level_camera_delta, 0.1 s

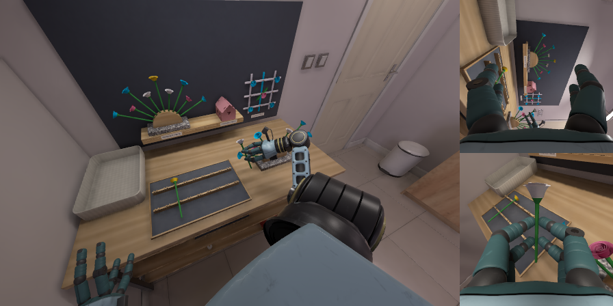R 73 467 490, -85 48 19, 34 24 91, 3, tips 19 -9 131, 19 10 131, -19 10 131, -19 -10 131. L -302 455 101, -33 -6 94, -4 -100 -8, 112, tips 19 66 131, 19 -66 131, -19 -66 131, -19 66 131. Base. Head -47 43. Camera 652, 0 69 73, 100 0 0

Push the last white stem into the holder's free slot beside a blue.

R575490518519511509497t500502499i500497499m500497499r500503499 L500500500500500500500 B500500500 E500500
